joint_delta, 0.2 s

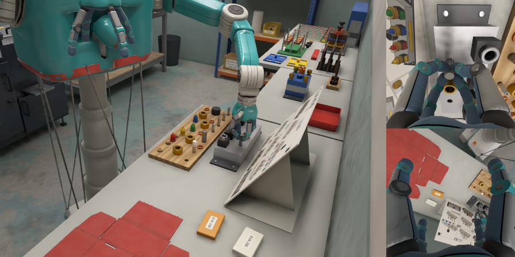R joints 95 59 -61 103 110 -104 -22, 417 -199 1242, 0 0 -100, 0 100 0, 126, tips 0 -73 123, 72 0 123, 0 72 123, -72 0 123. L joints 70 40 -86 71 -94 68 -73, 532 230 887, 0 0 -100, -48 -88 0, 11, tips 0 11 123, 13 0 122, 0 -13 122, -11 0 123. Torso joints 546. Base. Camera 1009 -571 1434, -57 65 -50, 73 68 6

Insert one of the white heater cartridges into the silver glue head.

L491490497486495491496489t500494498i492500496m500508496r510500495 B500500500
